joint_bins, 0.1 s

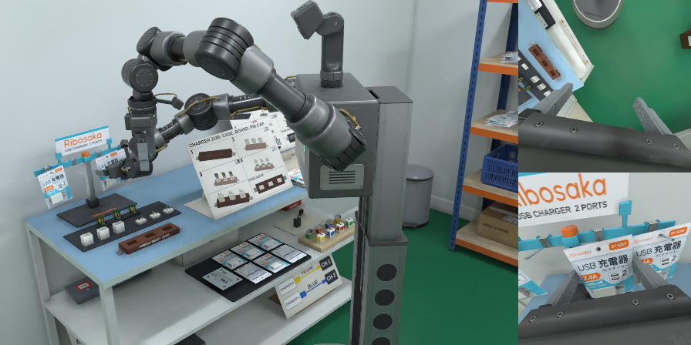R joints 83 12 -125 42 -51 -55 -14, 801 -411 973, 66 -71 -25, -71 -70 11, 93. L joints 136 18 -124 89 -75 44 153, 545 204 1232, 0 0 -100, 0 100 0, 110. Torso joints 782. Base. Camera 312 1495 1703, -3 -93 -38, -100 4 -2

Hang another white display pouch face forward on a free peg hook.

127 127 127 125 131 130 126 202 128 128 128 128 128 128 128 255 128 128 128 128
